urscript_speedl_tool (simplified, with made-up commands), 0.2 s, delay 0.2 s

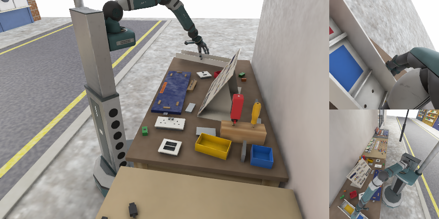R 301 608 1721, 25 95 -18, 58 0 82, 88, tips 15 -4 124, 24 98 125, 6 98 125. Base. Camera 688, -2 54 84, 100 3 0

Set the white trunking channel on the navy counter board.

speedl(in_tool([-0.028, 0.000, -0.096, 0.00, 0.00, 0.00]), a=5)
rq_move(62)
set_thumb([0.000, 0.000, 0.000])
set_index([0.000, 0.000, 0.000])
set_middle([0.000, 0.000, 0.000])
set_base([0.000, 0.000, 0.00])
